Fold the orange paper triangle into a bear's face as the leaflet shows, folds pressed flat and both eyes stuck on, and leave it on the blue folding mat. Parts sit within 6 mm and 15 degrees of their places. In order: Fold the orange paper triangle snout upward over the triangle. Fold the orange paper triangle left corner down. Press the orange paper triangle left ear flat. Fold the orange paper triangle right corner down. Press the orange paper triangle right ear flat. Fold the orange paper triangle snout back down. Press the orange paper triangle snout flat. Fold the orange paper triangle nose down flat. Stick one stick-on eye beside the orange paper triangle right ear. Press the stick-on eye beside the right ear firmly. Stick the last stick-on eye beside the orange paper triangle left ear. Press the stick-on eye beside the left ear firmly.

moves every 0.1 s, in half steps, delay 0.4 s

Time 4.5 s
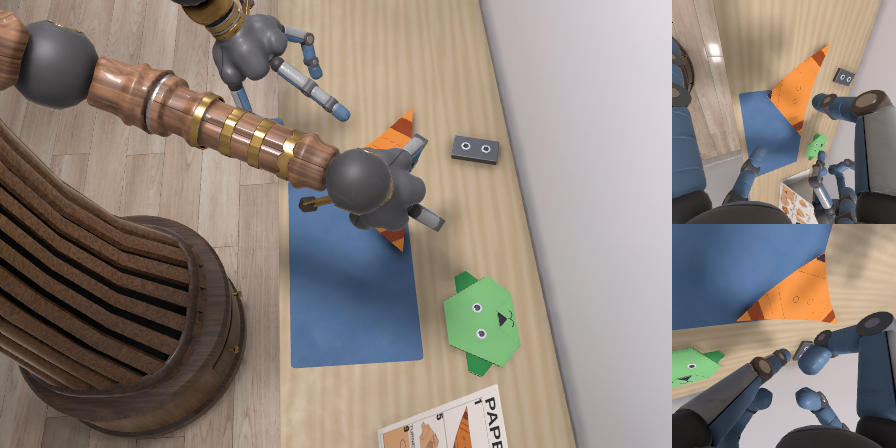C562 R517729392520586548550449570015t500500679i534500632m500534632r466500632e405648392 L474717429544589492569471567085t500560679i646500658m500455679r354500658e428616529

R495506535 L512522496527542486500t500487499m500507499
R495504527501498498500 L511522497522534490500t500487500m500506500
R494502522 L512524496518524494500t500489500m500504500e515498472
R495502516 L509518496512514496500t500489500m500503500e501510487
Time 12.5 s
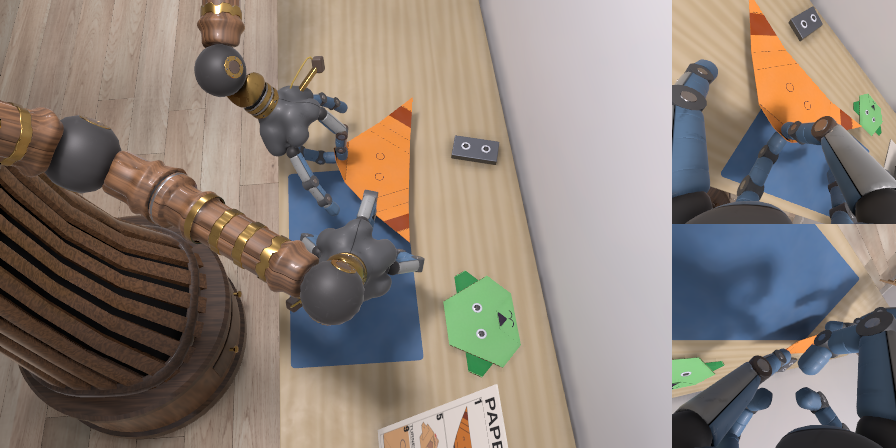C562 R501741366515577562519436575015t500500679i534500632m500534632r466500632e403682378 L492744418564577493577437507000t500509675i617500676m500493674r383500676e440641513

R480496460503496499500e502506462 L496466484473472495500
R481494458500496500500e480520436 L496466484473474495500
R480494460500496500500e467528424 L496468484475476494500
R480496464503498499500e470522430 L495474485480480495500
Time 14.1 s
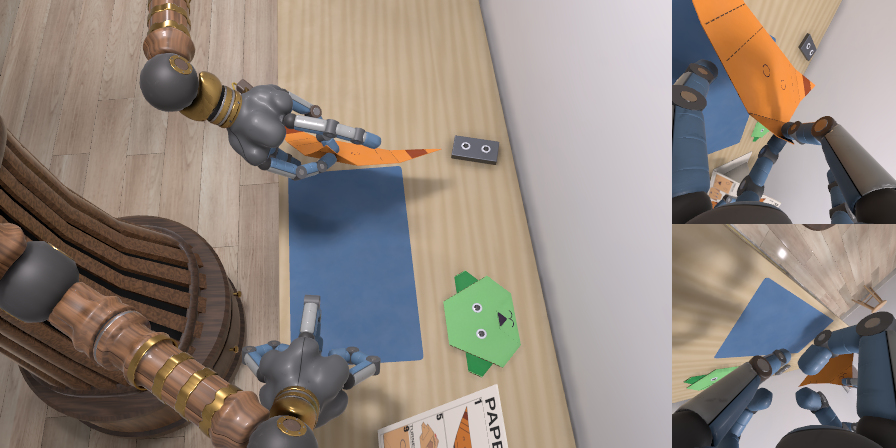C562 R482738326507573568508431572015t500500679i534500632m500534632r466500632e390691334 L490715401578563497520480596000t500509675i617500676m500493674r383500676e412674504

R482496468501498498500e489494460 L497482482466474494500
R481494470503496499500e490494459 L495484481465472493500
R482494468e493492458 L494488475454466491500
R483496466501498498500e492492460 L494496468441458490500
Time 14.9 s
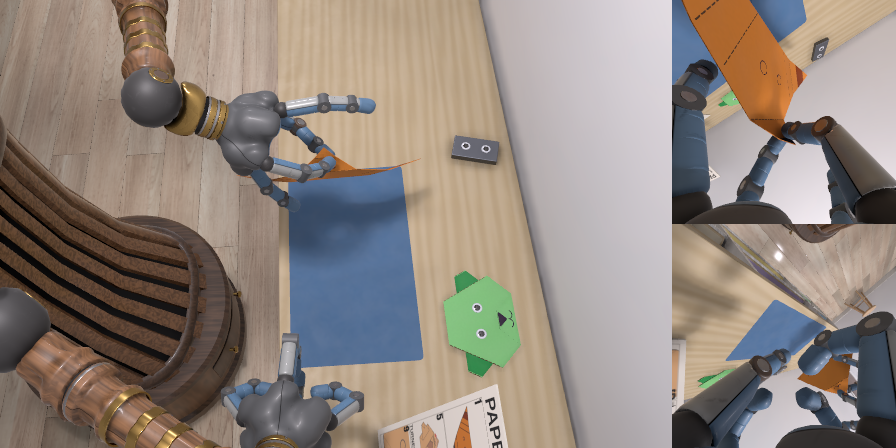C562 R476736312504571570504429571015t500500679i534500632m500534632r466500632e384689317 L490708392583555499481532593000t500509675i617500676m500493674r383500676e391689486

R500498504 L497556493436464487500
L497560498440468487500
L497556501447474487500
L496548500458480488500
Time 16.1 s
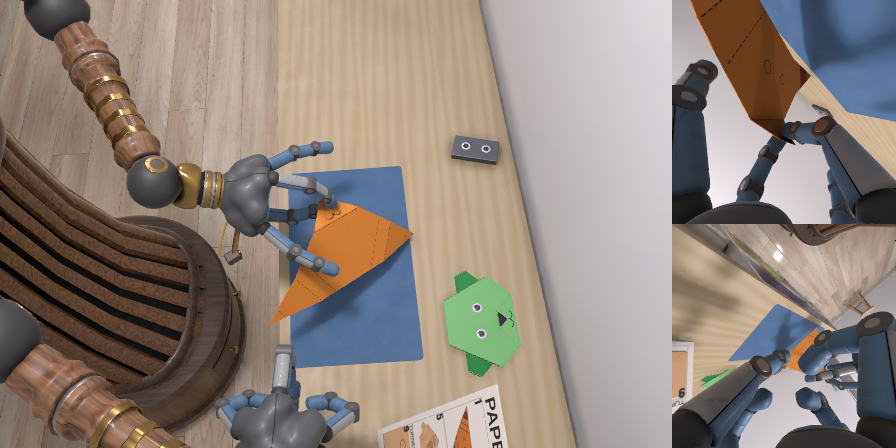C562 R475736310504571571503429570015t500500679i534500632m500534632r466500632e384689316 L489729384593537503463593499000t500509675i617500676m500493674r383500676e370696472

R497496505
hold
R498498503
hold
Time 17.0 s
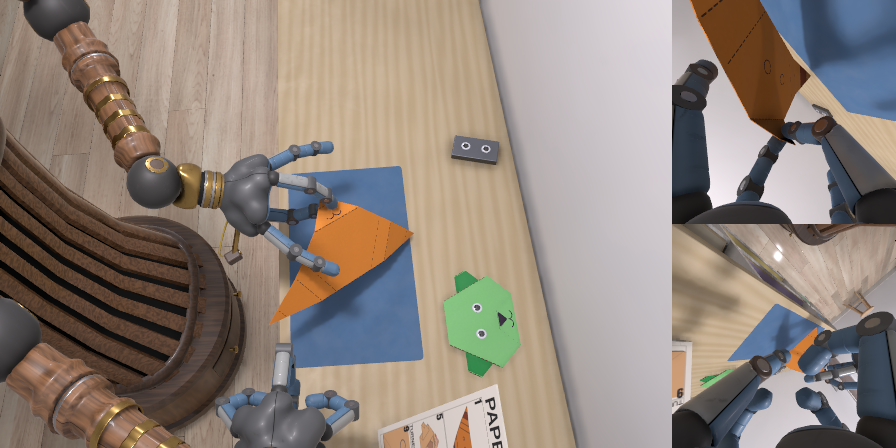C562 R475736311504571571503429570015t500500679i534500632m500534632r466500632e383689317 L489729384593537503463593499000t500509675i617500676m500493674r383500676e369696471

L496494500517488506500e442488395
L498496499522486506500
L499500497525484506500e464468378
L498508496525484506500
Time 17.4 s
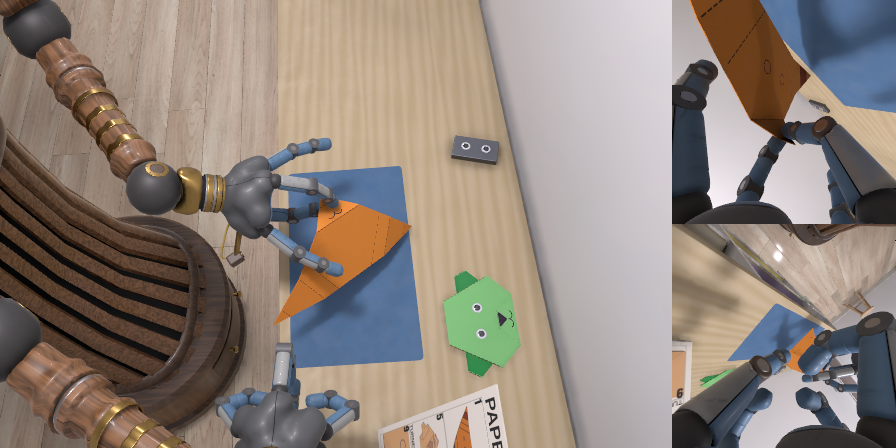C562 R475736311504571571503429570015t500500679i534500632m500534632r466500632e383689317 L489728384591540512460591505000t500509675i617500676m500493674r383500676e356696453

L498514496522486506500
L498516499520488505500
L497518501517488506500
L498518499514490504500
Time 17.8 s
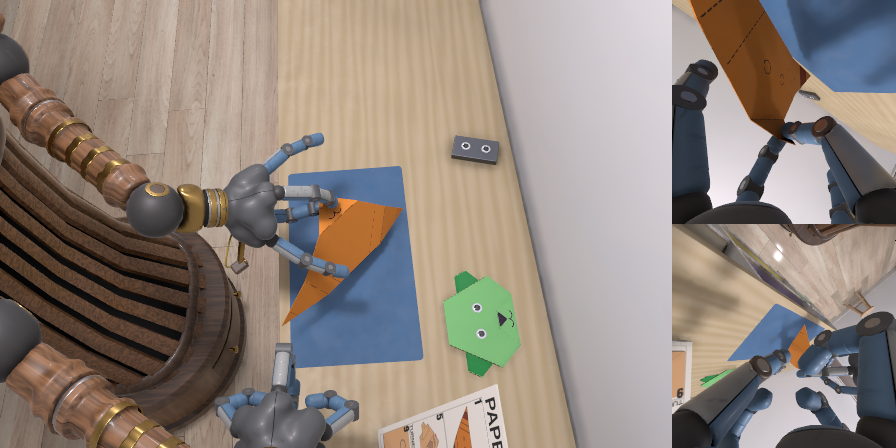C562 R475736311504571571503429571015t500500679i534500632m500534632r466500632e383689317 L489728384587541529453587516000t500509675i617500676m500493674r383500676e349691430

L497516501508496502500
L496508502500504504500
L496500502494512506500
L497496505490516505500
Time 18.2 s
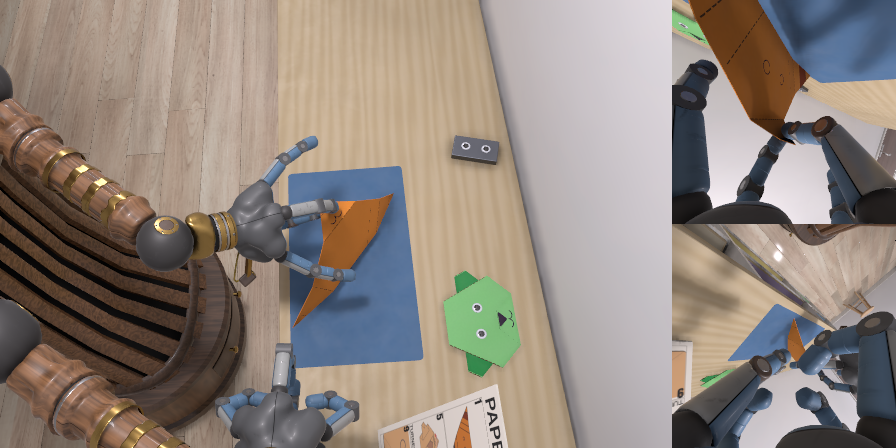C562 R475736311504571571503429571015t500500679i534500632m500534632r466500632e383689317 L489732384581540543448582524000t500509675i617500676m500493674r383500676e352685417

L498496508489518507500
L497496505489520507500
L497498505486522508500
L498498508485524510500
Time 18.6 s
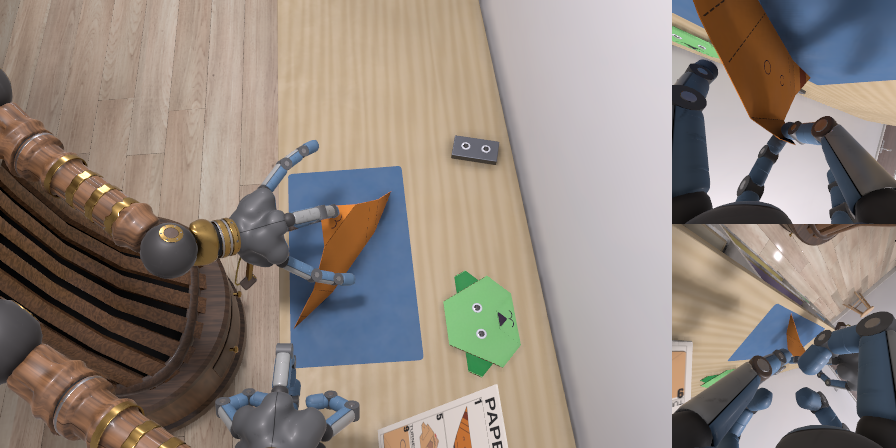C562 R475736311504571571503429570015t500500679i534500632m500534632r466500632e383689317 L489734384582542539446580526000t500509675i617500676m500493674r383500676e350688422

L499498509486522508500i499500501m500508495r501500501e519524584
L499498506490516505500
L500498504492512505500
L498498503495510504500
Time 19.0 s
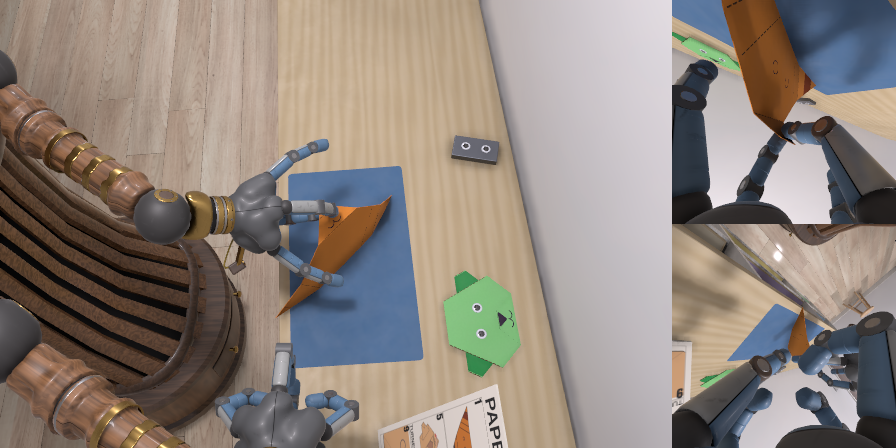C562 R475736311504570571503429570015t500500679i534500632m500534632r466500632e383689317 L489734384584550521446579527000t500509675i617500676m500493674r383500676e348693437

L495502504495508504500e510504530
L495502504495508504500
L495498504493510503500
L499494506489516507500
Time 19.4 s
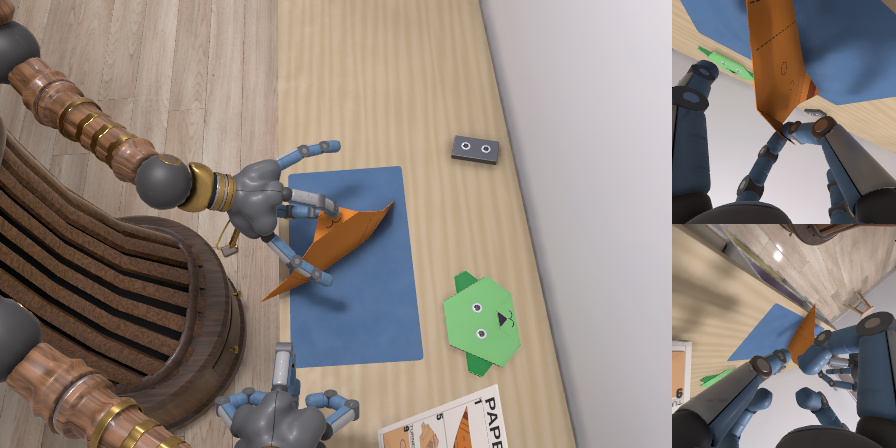C562 R475736311504571571503429570015t500500679i534500632m500534632r466500632e383689317 L489734384583555507446579528000t500509675i616500677m500493674r384500677e354696452

L499496506485524510500
L499498509485526510500
L499498509486524508500
L502498508486524508500
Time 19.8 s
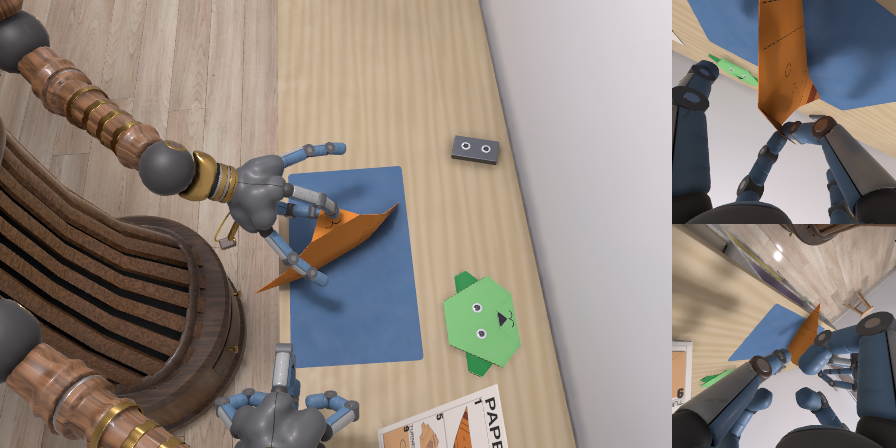C562 R475736311504571571503429570015t500500679i534500632m500534632r466500632e383689317 L489734384582557498446579529000t500509676i616500677m500493674r384500677e350696453

L500498507486522508500t500493496m499507496
L500498504486520508500
L498498503489520507500
L498498503491516506500
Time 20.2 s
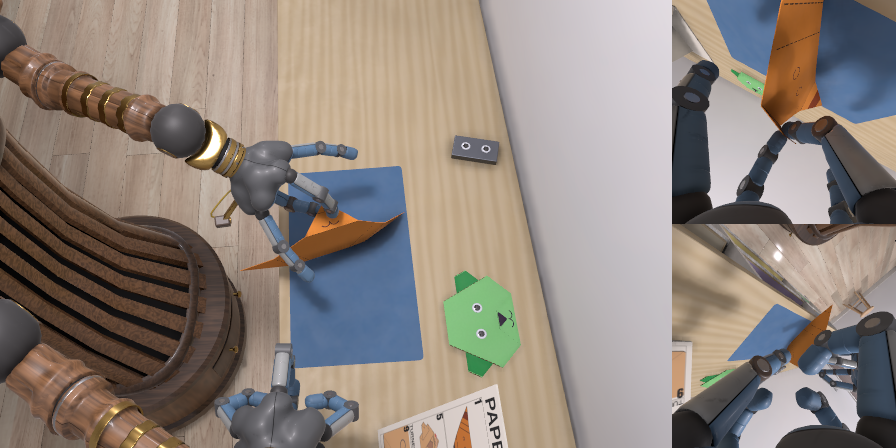C562 R475736311504570571503429570015t500500679i534500632m500534632r466500632e383689317 L489734384575561476446578530000t500509676i616500677m501493674r384500677e345696453

L500498504492514505500
hold
L499498502497502501500
hold
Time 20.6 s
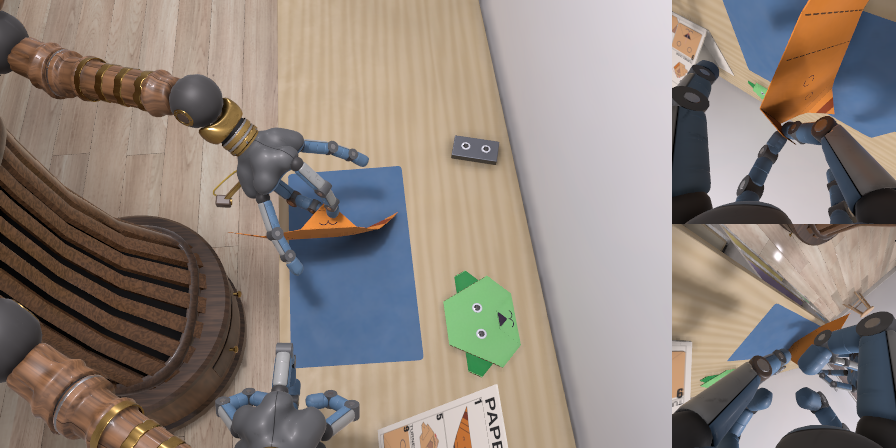C562 R475736311504571571503429570015t500500679i534500632m500534632r466500632e383689317 L489734385567562459446578531000t500509676i616500677m501493674r384500677e346696455

hold
hold
hold
L497498505
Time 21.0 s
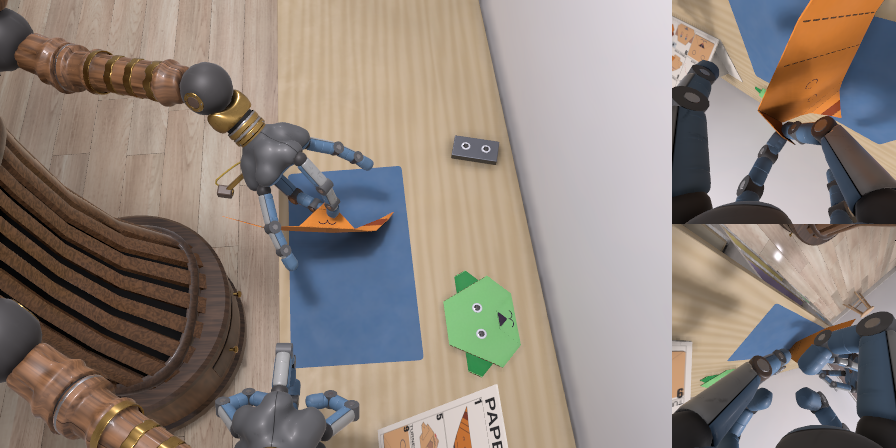C562 R475736311504571571503429570015t500500679i534500632m500534632r466500632e383689317 L489734385564562454447579531000t500509676i616500677m501493674r384500677e347697456

L499498506
hold
hold
L498500503
hold
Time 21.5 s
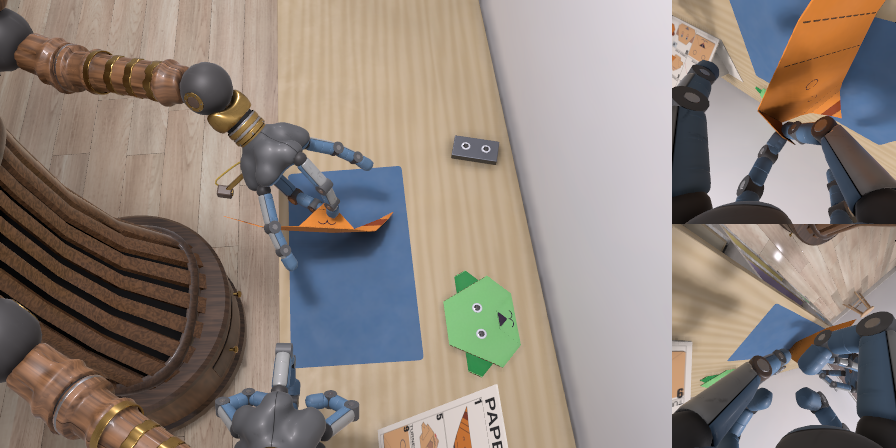C562 R475736311504571571503429570015t500500679i534500632m500534632r466500632e383689317 L489734385564562454447578531000t500509676i616500677m501493674r384500677e347697456

hold
hold
Lm498508496
Le510502511
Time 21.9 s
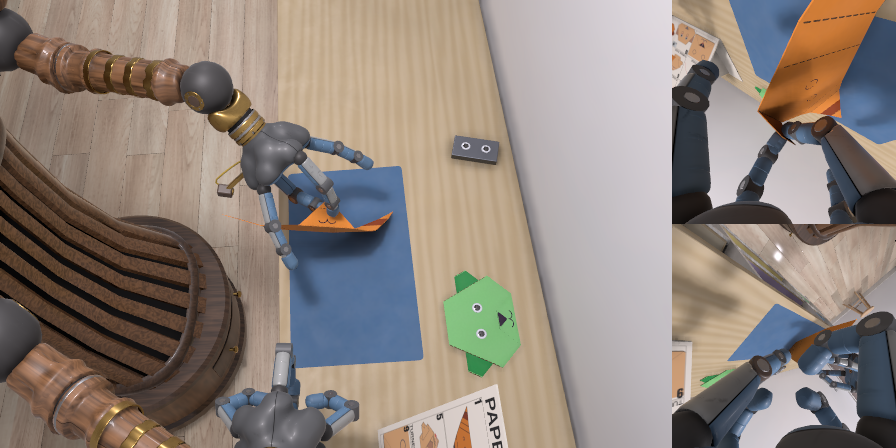C562 R475736311504571571503429570015t500500679i534500632m500534632r466500632e383689317 L489734385564562454447578531000t500509676i616500677m501493674r384500677e347697456

hold
Le512502514
hold
Le512502514
hold
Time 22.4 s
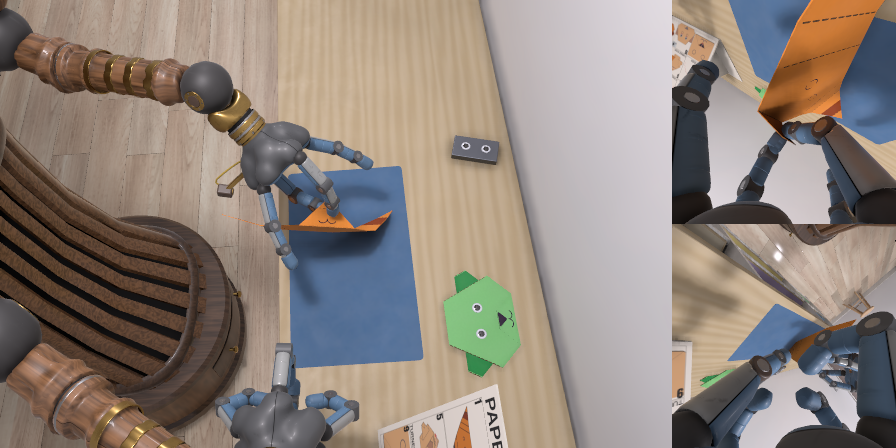C562 R475736311504571571503429570015t500500679i534500632m500534632r466500632e383689317 L489734385564562454447578531000t500509676i616500677m500493675r384500677e347697457

Le512500514
hold
hold
Le510502511
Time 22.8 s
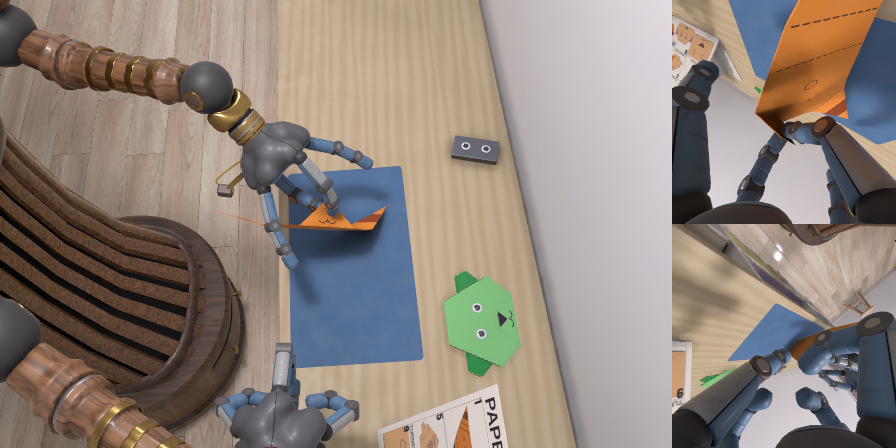C562 R475736311504571571503429570015t500500679i534500632m500534632r466500632e383689317 L489734385564562454447578531000t500509676i616500677m500493675r384500677e348697460

hold
hold
Le510500511
hold
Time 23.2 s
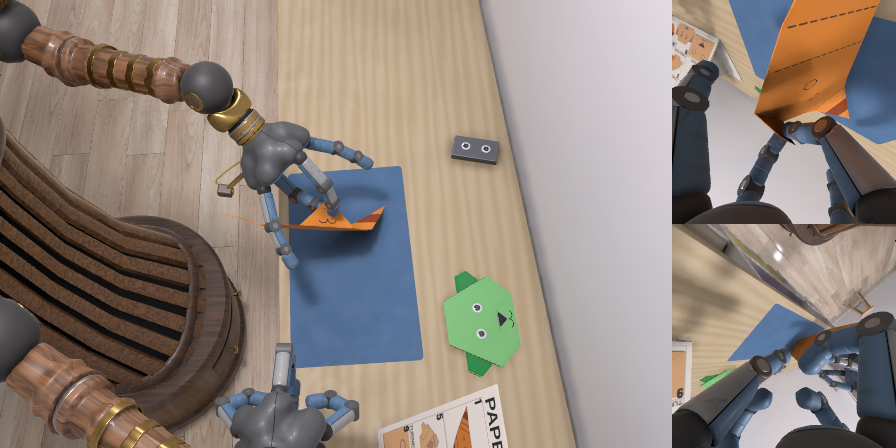C562 R475736311504571571503429570015t500500679i534500632m500534632r466500632e383689317 L489734385564562454446578531000t500509676i616500677m500493675r384500677e350697462

hold
Le511502509
hold
hold
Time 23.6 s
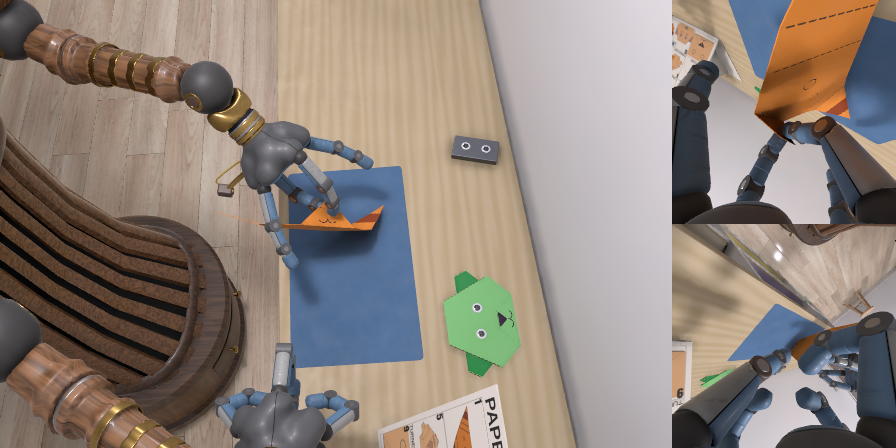C562 R475736311504571571503429570015t500500679i534500632m500534632r466500632e383689317 L489734385564562454447579531000t500509676i616500677m500493675r384500677e350697464

Le509500508
hold
hold
Le509500505
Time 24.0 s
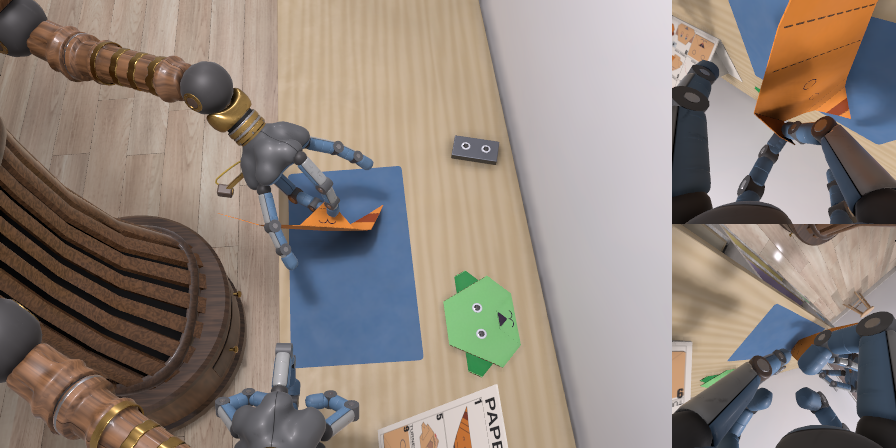C562 R475736311504571571503429570015t500500679i534500632m500534632r466500632e383689317 L489734385564562454447578531000t500509676i616500677m500493675r384500677e351697465

hold
hold
Le509500508
hold
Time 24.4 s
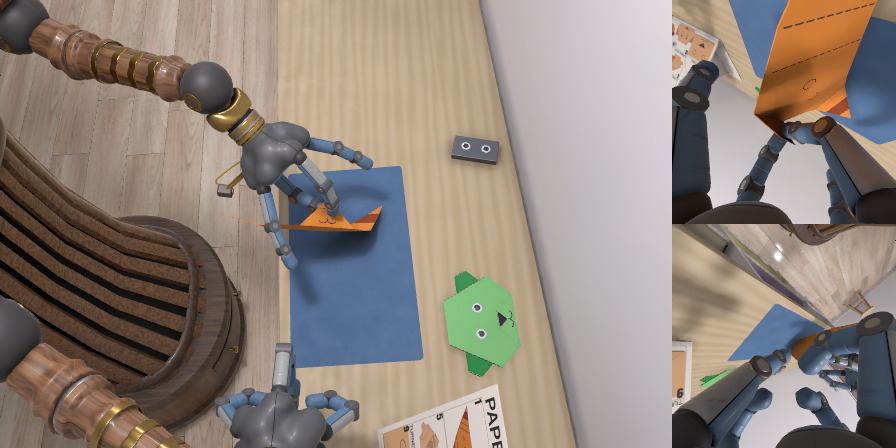C562 R475736311504571571503429570015t500500679i534500632m500534632r466500632e383689317 L489734385564562454446578531000t500509676i616500677m500493675r384500677e352697467

hold
L502480504498494496500
L506464506495488490500e497500510
L509472505490484485500
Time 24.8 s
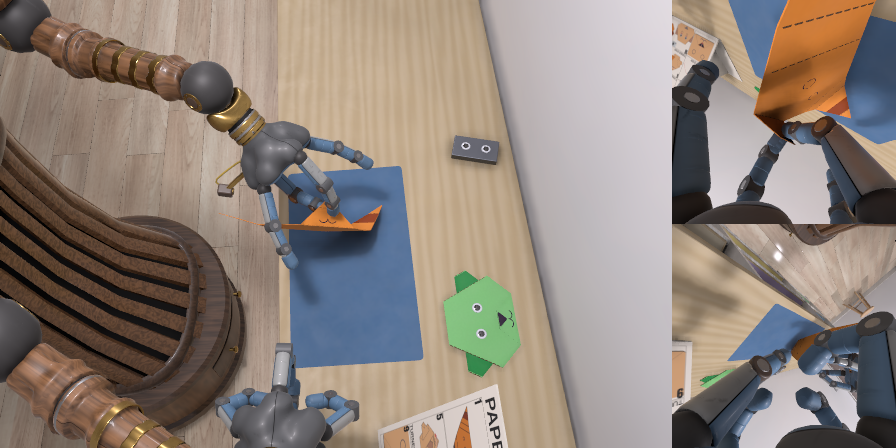C562 R475736311504571571503429570015t500500679i534500632m500534632r466500632e383689317 L489734385564562454447578531000t500509676i616500677m500493675r384500677e353697468

L511488505488480481500
L514504508487476478500
L514508508487476478500
L511510505486478480500
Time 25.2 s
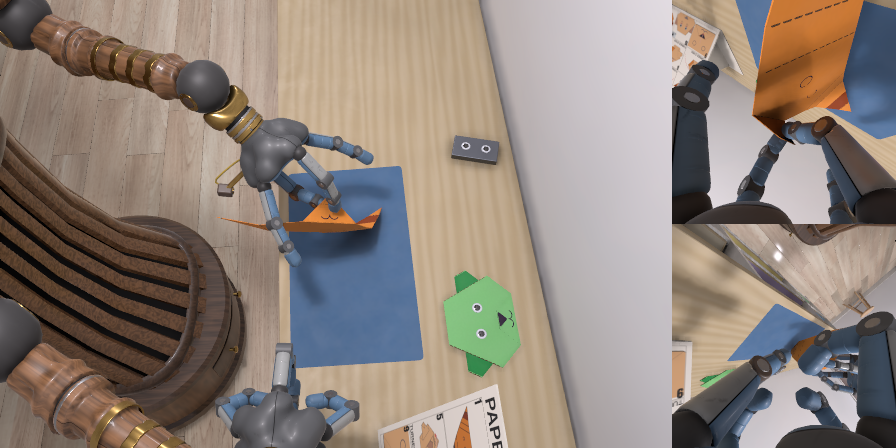C562 R475736311504571571503429570015t500500679i534500632m500534632r466500632e383689317 L490729386570557457449582526000t500509676i616500677m500493675r384500677e352697470

L510510503488480481500
L511510505490482482500
L511508505492484483500
L509508505490484485500
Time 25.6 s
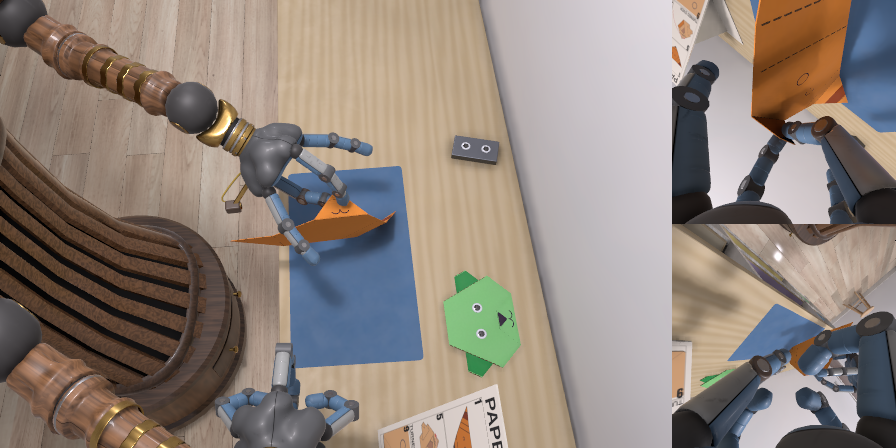C562 R475736311504571571503429570015t500500679i534500632m500534632r466500632e383689317 L494729387584542465459591510000t500509676i616500677m500493675r384500677e349697470

L509508505489482484500
L511508505490480482500
L513508506490480482500
L516508505488478481500
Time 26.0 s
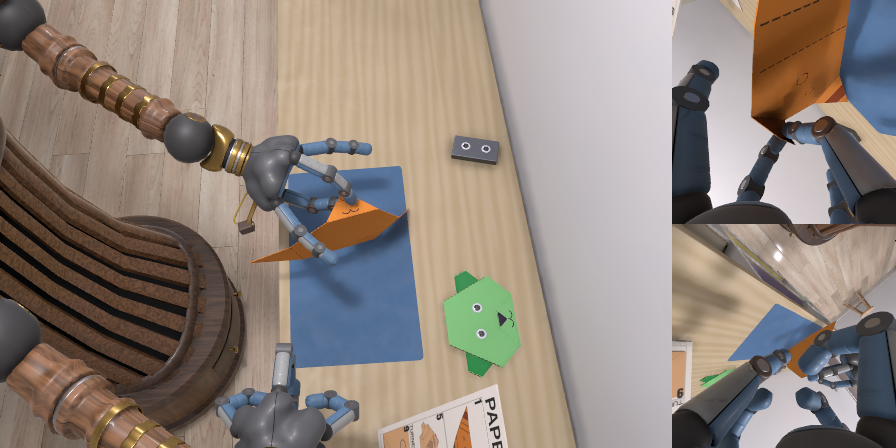C562 R475736311504571571503429571015t500500679i534500632m500534632r466500632e383689317 L498731388592528474470595498000t500509676i616500677m500493675r384500677e350697468

L516510505487476478500
L516508505487478478500
L514508504486480480500
L512504503489480484500
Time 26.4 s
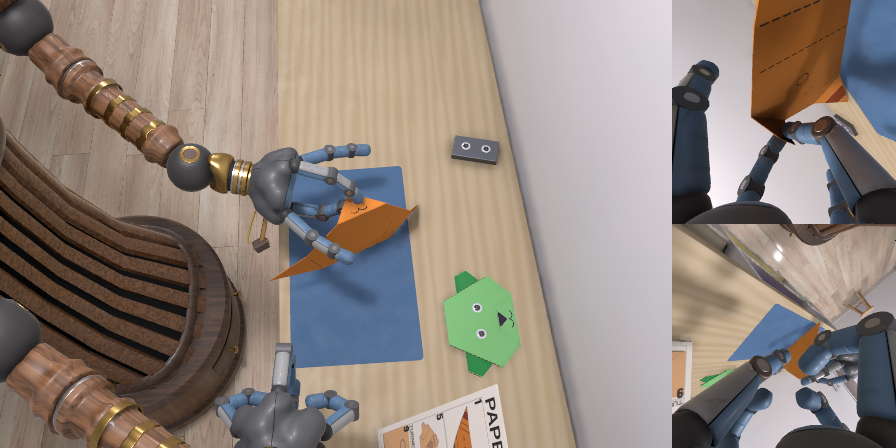C562 R475736311504571571503429571015t500500679i534500632m500534632r466500632e383689317 L501734389598514487484598487000t500509676i616500677m500493675r384500677e356697464

L511502505492482486500
L509502505493488489500
L505500503494492491500
hold
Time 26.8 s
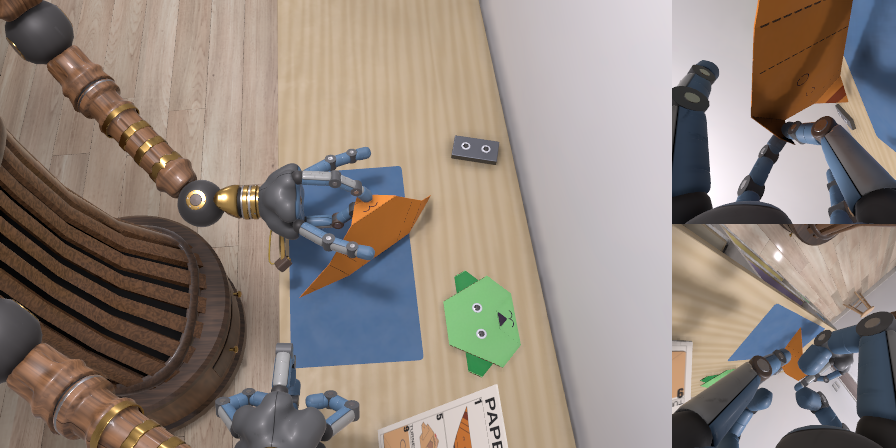C562 R475736311504571571503429571015t500500679i534500632m500534632r466500632e383689317 L505735390600498503503597476000t500509676i616500677m500493675r384500677e368696456

hold
hold
L498500503
L493508512501500498500
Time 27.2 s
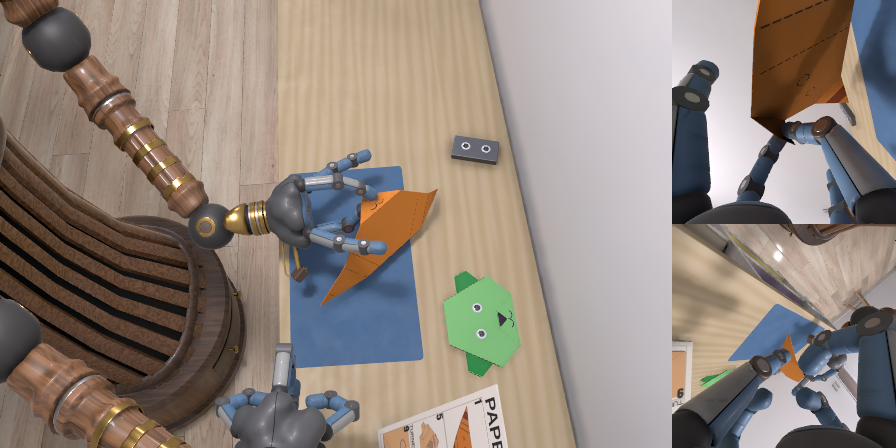C562 R475736311504571571503429571015t500500679i534500632m500534632r466500632e383689317 L507735391599490512513595472000t500509676i616500677m500493675r384500677e375694452

L489516519502500497500
L490516517505502499500
L490512513507500504500t500492496m499509495
L487508513509500508500
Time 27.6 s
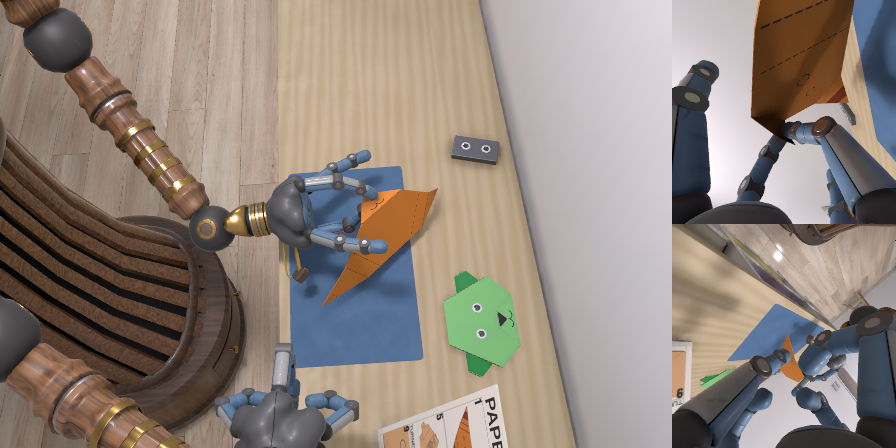C562 R475736311504571571503429570015t500500679i534500632m500534632r466500632e383689317 L506736391599490512513595472000t500509676i616500677m500493675r384500677e375694452

L483504516513500510500
L481500519513500513500
L479496520517500515500
L478494521520500517500m499510494
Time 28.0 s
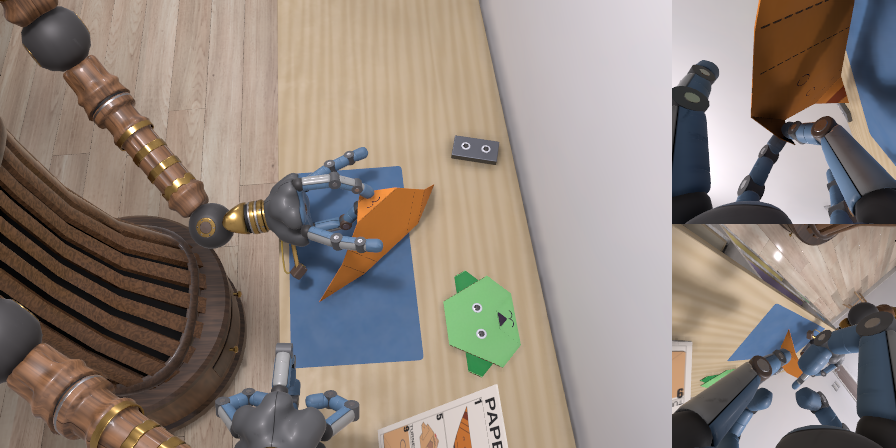C562 R475736311504571571503429570015t500500679i534500632m500534632r466500632e383689317 L504739394599491511512596476000t500509676i616500677m500493675r384500677e372695454

L477494523520500517500
L477496523520500517500
L478498521522498518500
L480498521522498518500
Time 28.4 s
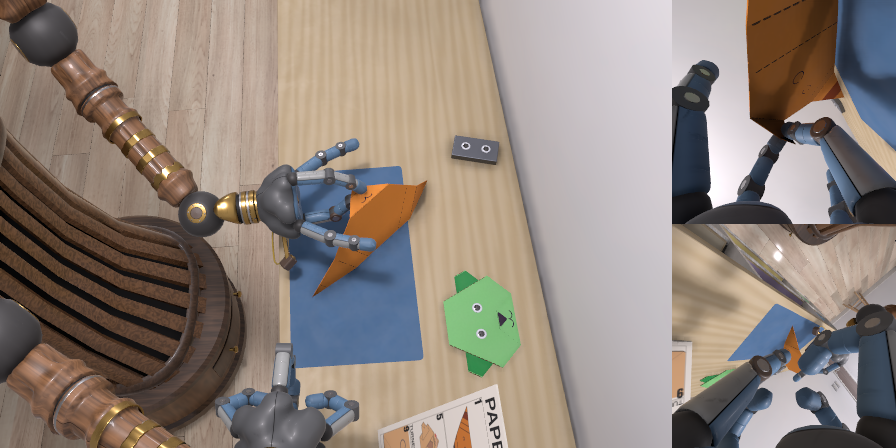C562 R475736311504570571503429570015t500500679i534500632m500534632r466500632e383689317 L500740398599500510501599489000t500508676i616500677m500493675r384500677e362697460

L481498519520500517500
L482498517517498515500
L487496513513498513500
L492498509509500508500
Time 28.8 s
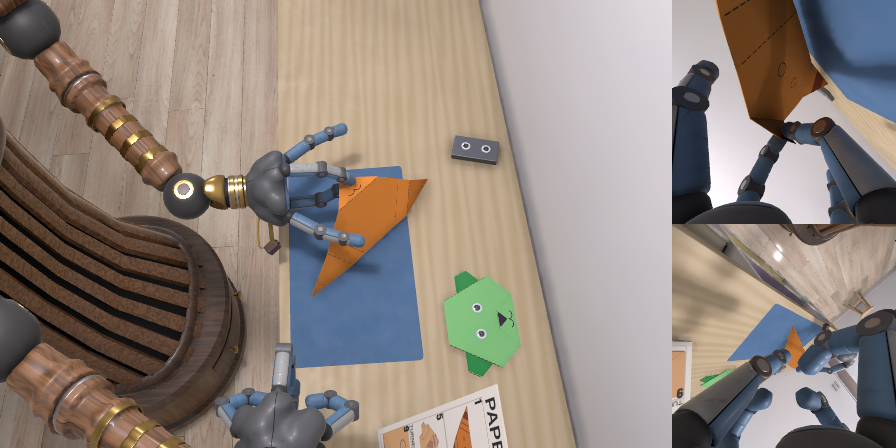C562 R475736311504571571503429570015t500500679i534500632m500534632r466500632e383689317 L496740403598513512487599505000t500508676i616500677m500493675r384500677e355697464

L493498508505500503500
hold
hold
hold
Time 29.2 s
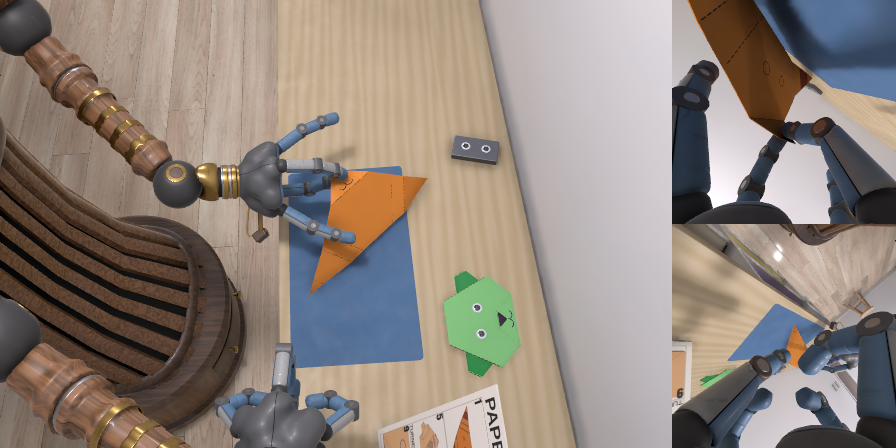C562 R475736311504571571503429570015t500500679i534500632m500534632r466500632e384689317 L493740406597522514476596517000t500508676i616500677m500493675r384500677e352697466

Lt500496498m500505497
Lt500501500m500501500
Lm500499500
Lt500501500m500498500
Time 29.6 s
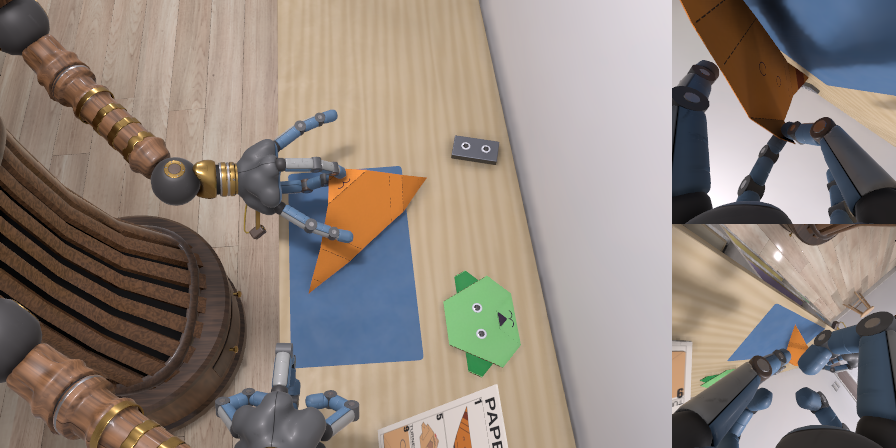C562 R475736311504571571503429570015t500500679i534500632m500534632r466500632e383689317 L492740406596522515475595519000t500508676i616500677m500493675r384500677e351697466

Lt500501499
hold
L499498502499502502500m500499500
L498498503499508502500
